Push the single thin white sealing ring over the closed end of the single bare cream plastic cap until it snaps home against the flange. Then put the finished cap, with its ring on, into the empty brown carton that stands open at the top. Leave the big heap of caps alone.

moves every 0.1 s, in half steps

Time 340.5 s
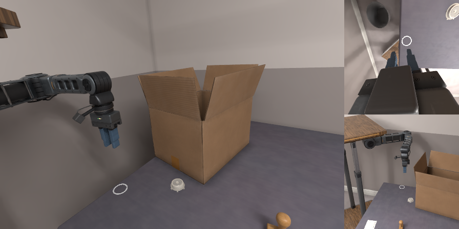C519 R436578389500600500590500456029e355518429

R487604485500518500500
R489602487500520500500
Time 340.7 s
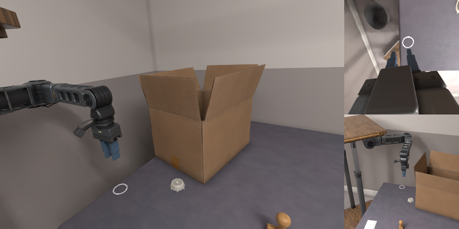C519 R434589388500600500587500450029e355525429

R491602489500520500500e492568496
R492590492500518498500
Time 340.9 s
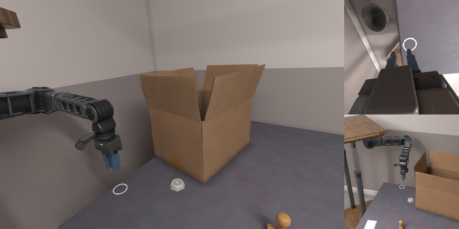C519 R433600387500600500583500444029e354532428

R496570496500516498500
R498550498502512500500
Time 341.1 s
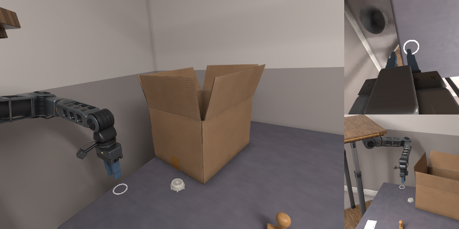C519 R433608387500600500579500439029e353537428

R500532498
R500516498
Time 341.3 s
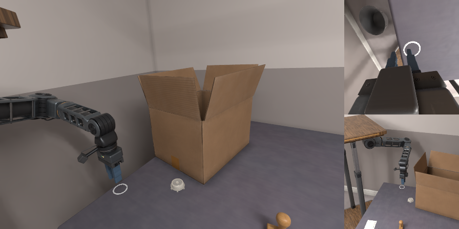C519 R433611387500600500579500438029e354539427

hold
R500498498
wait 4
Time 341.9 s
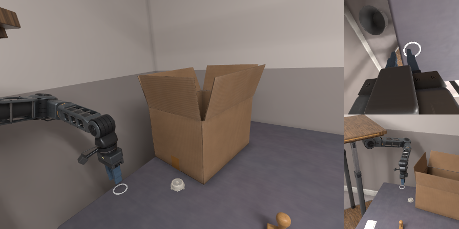C519 R433611387500600500579500438029e354539427

R500494498
hold
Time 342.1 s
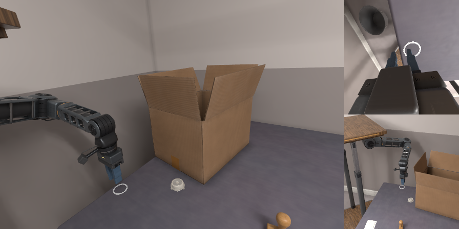C519 R433611387500600500579500438029e354539427

R500494498
hold
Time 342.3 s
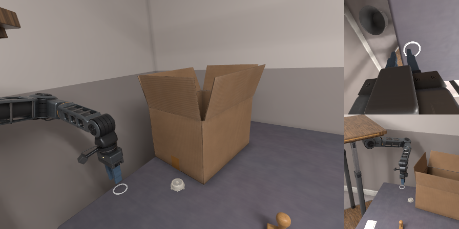C519 R433611387500600500579500438029e354539427

hold
R500498498
R500502496
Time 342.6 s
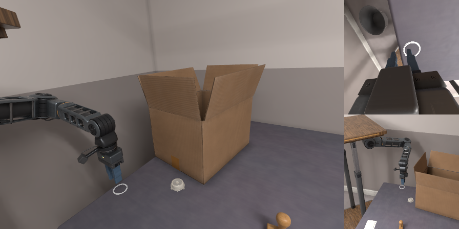C519 R433611386500600500579500438029e354539427

R500506492
R500508492
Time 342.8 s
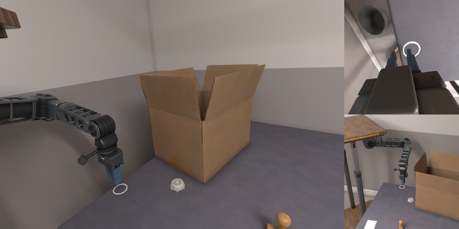C519 R433612386500600500579500438029e354540427

R502506492
R502506492
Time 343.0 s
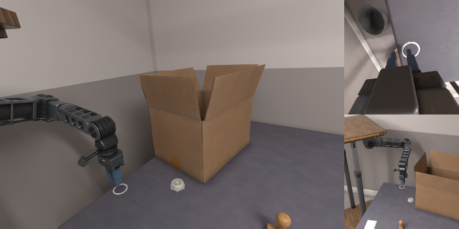C519 R434613385500600500579500438029e355540427

R500506492
R500508492
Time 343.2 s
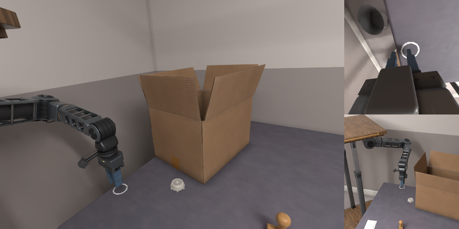C519 R434614384500600500579500439029e356541427

R500508492
R500508496
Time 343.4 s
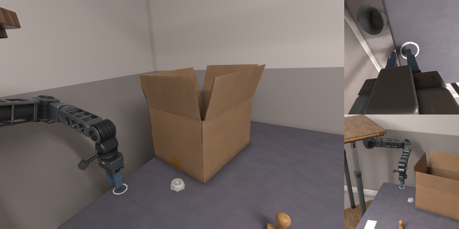C519 R434615384500600500579500438029e356542427

R500508498
R500508498
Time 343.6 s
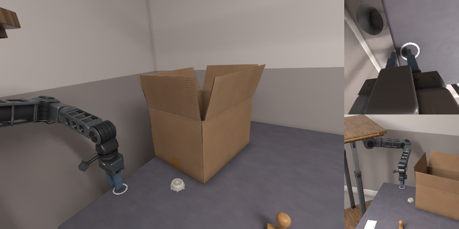C519 R434616384500600500579500439029e356542427

R500508498
R500508498
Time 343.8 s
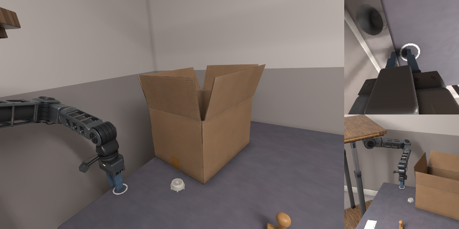C519 R434617384500600500579500439029e356543426

R500508498
R500498498
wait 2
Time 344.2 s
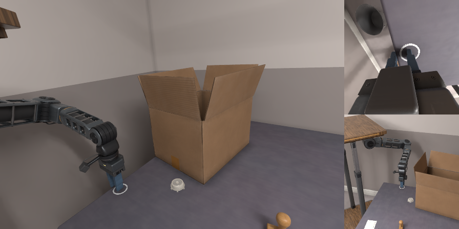C519 R434617384500600500579500438029e356543426

hold
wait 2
R498498498498500500497
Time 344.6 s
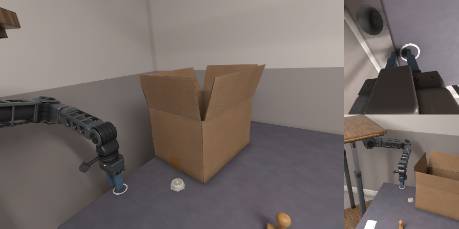C519 R434617384500600500579500438029e356543426

hold
hold
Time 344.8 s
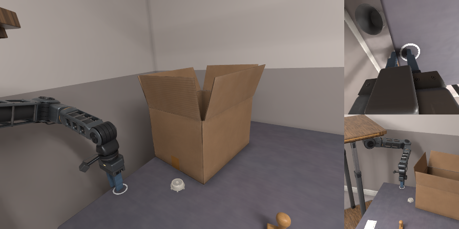C519 R434617384500600499579500438026e356543426

hold
R500498498500500500497
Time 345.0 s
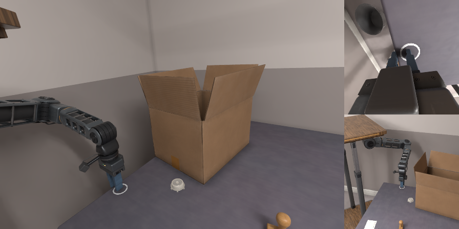C519 R434617384500600500579500438024e356543426

hold
R500498498500500500497
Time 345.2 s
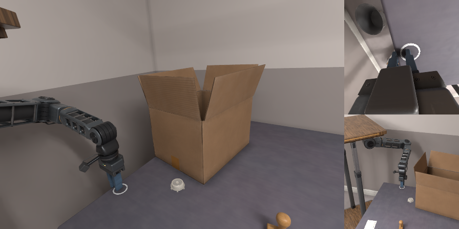C519 R434617384500600500579500439021e356543426

hold
R500498498500500498497
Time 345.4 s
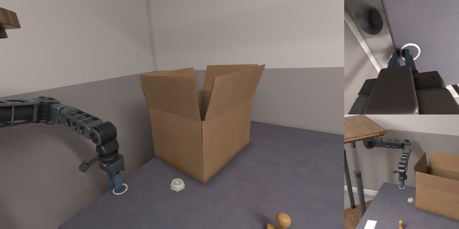C519 R434617384500600500579500439018e356543426

hold
R500498498500500500497
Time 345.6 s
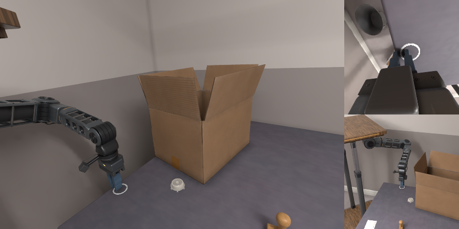C519 R434617384500600500579500438015e356543426

hold
R500498498500500500497
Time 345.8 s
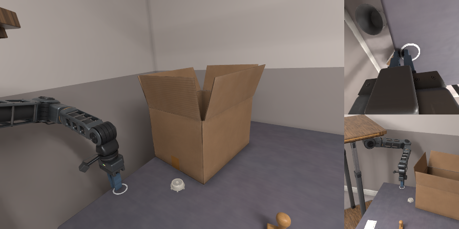C519 R434617384500600500579500438012e356543426

hold
R500498498500500500497
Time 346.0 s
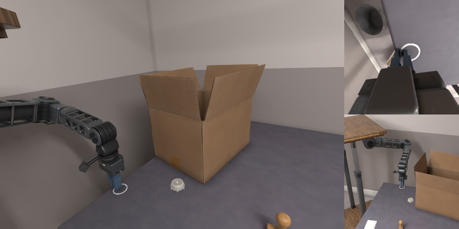C519 R434617384500600500579500438009e356543426

hold
R500498498500500500497
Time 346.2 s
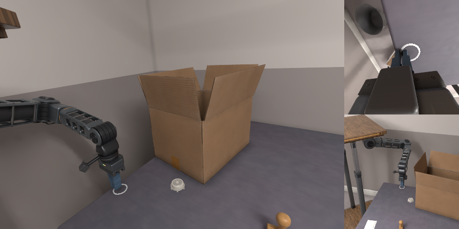C519 R434617384500600500579500438008e356543426

hold
hold
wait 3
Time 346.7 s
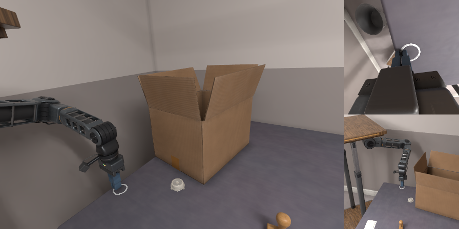C519 R434617384500600500579500438008e356543426

R506468498
R518442499
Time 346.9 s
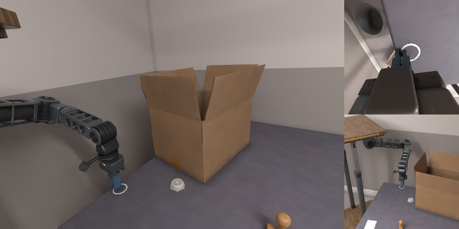C519 R434615384500600499579500438008e356542427

R550446501
R584464505
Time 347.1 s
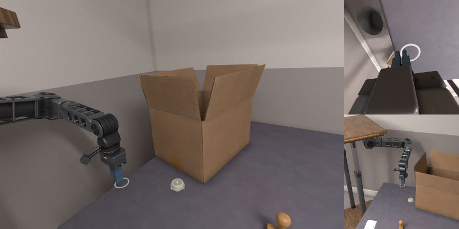C519 R439609384500600500579500438008e361538427

R604480504
R610490504e591504477
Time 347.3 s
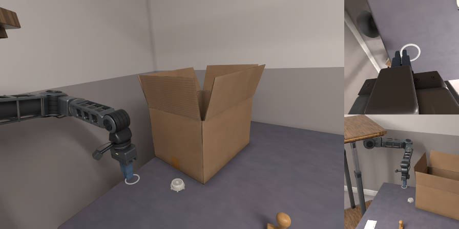C519 R450607385500600499579500438008e371537425

R612496506
R610498506502498498500
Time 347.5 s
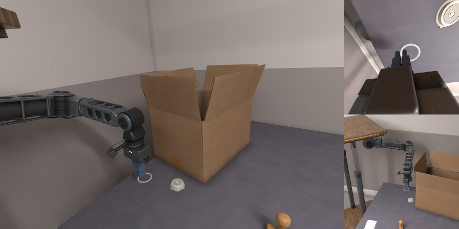C519 R462607386499600499579500438008e381538422

R606498506
R594500505
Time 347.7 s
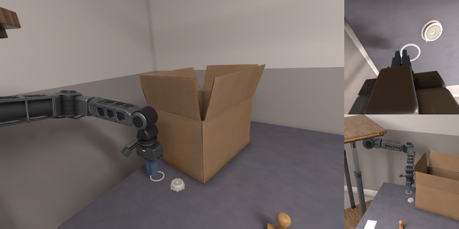C519 R474607386500600500579500439008e390537419

R570506504
R544512502
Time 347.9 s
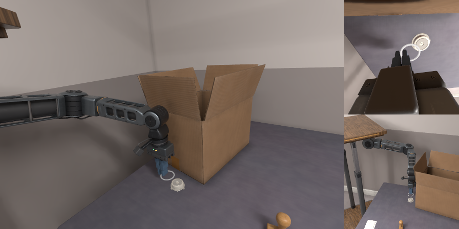C519 R482608387500600500579500439008e397537415

R520510501
R506506498
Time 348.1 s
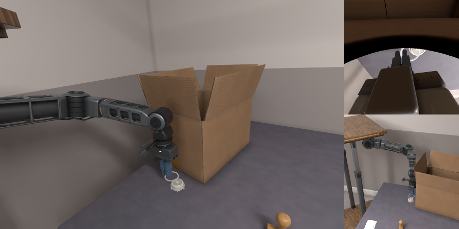C519 R485609387500600500579500439008e399538414

hold
hold
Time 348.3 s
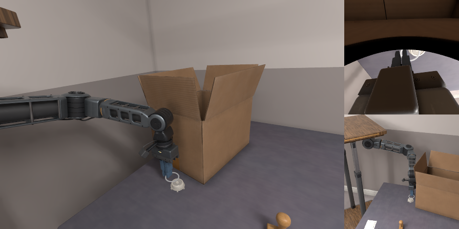C519 R485610387500600500579500439008e399538413

hold
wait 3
R496496500
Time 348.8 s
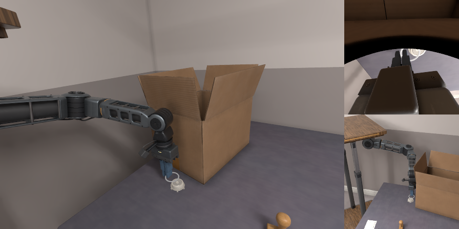C519 R485610387500600500579500439008e399538414

hold
hold
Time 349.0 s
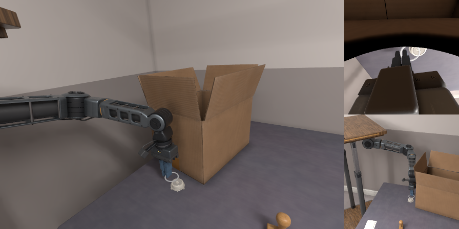C519 R484610387500600500579500439008e399538414

hold
R509498486506502506500
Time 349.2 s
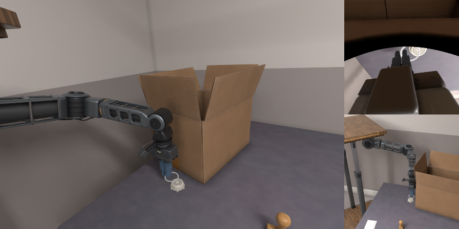C519 R484610387500600500579500439008e399538414

R519498477509502515500
R526496473515502521500
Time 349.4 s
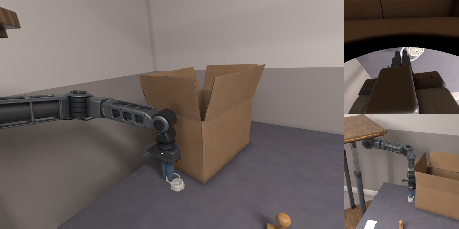C519 R487610385495600503579506438008e405537410

R523496479517500521500
R515498485511500513500
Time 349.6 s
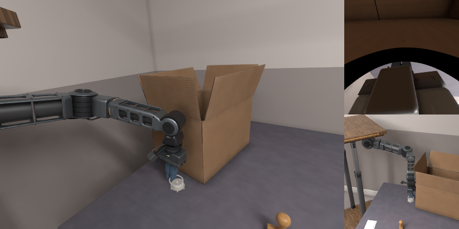C519 R489610383487599509578516439008e412535405

R504502492506500504500
R500504498
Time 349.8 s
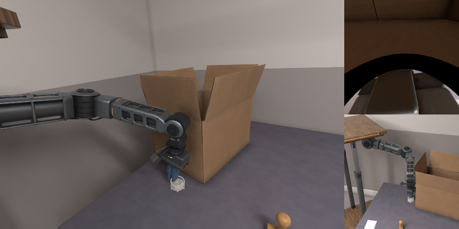C519 R490610382485598512577519439008e414535403

R498504498
R494502500
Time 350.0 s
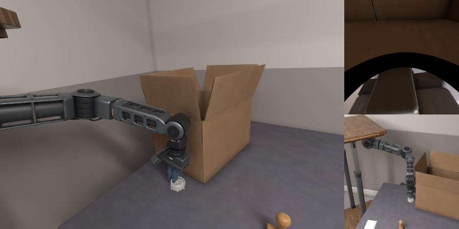C519 R490611382485598512577519439008e415535403

R492498500
R494496504
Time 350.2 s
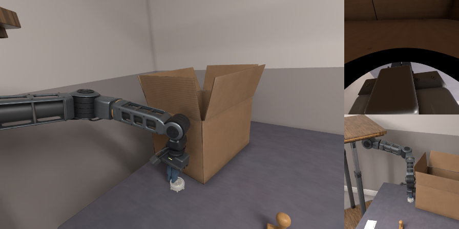C519 R489612382485598512577519439008e414535403

R496496508
R494498508498500498500
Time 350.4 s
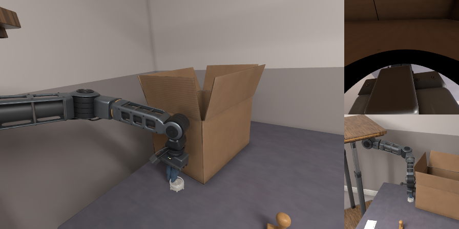C519 R489612383485598512577519439008e414535404

R494498502496500496500
R496500500492500492500
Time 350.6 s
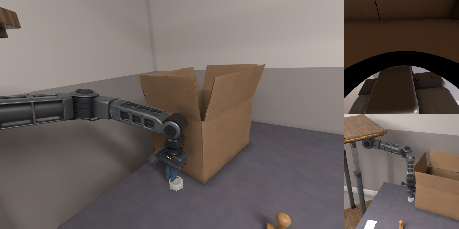C519 R488612384486599511577517439008e412536405

R498500500491500487500
hold
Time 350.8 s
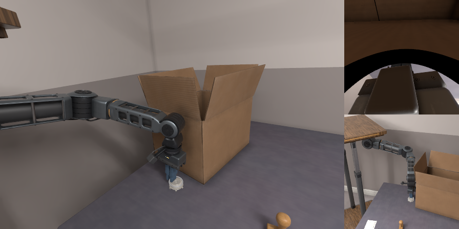C519 R488612384491599507578512439008e409537407

R498496498498500496500
hold
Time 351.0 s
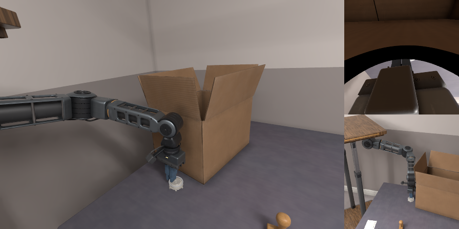C519 R488612384492600506578510439008e408537408

hold
R500496500500500500510
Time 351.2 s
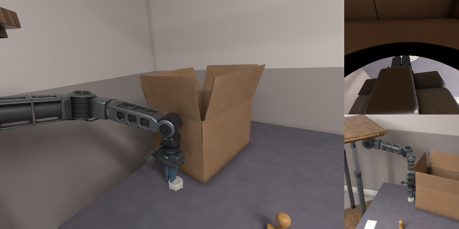C519 R488612384493600506578510439008e408537408

hold
hold
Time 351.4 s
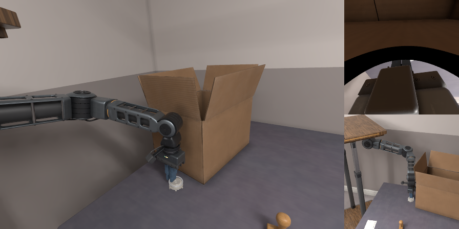C519 R488612384492600506578510439011e408537408

hold
R498496496500500500530
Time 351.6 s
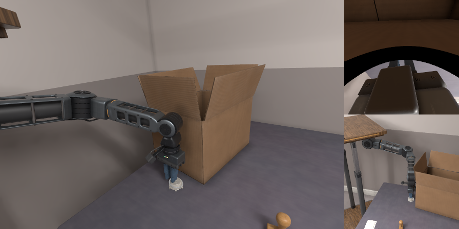C519 R488612384492600506578510439018e408537408

R502492494496500496500
R508488492492498492500
